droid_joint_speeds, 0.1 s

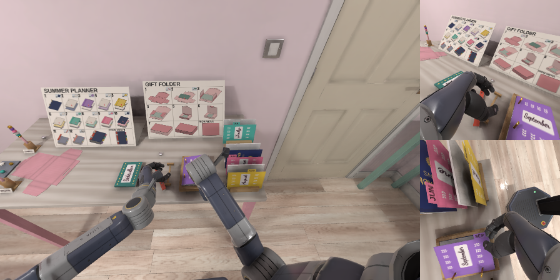R joints -36 24 3 89 -15 -104 168, 486 -17 60, 66 31 -69, -45 -58 -68, 10, tips 16 34 124, 24 60 126, 7 58 125, -10 43 57, -22 41 51. L joints 69 42 -116 105 -25 -54 134, 533 148 83, 60 -48 -65, -70 -70 -13, 29, tips 15 -25 124, 24 -69 125, 6 -69 125, -10 -40 66, -21 -39 59. Torso joints 601. Base. Camera 115 -5 665, 71 -6 -70, -8 -100 0

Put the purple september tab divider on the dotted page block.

[0.05, -0.10, -0.10, 0.42, -0.11, -0.31, -0.38, 0.85, -0.001, 0.015, 0.007, -0.002, -0.015, 0.002, 0.000, 0.000, 0.000, 0.000, 0.000, 0.000, 0.000, 0.004, 0.011, 0.00, 0.00, 0.00, 0.00, 0.00, 0.00, 0.00, 0.69, 0.000, 0.000, 0.000, 0.000, 0.000, 0.000, 0.000, 0.000, 0.000, 0.000, 0.000, 0.000, 0.000, 0.000, 0.000, 0.000, 0.000, 0.000, 0.00]
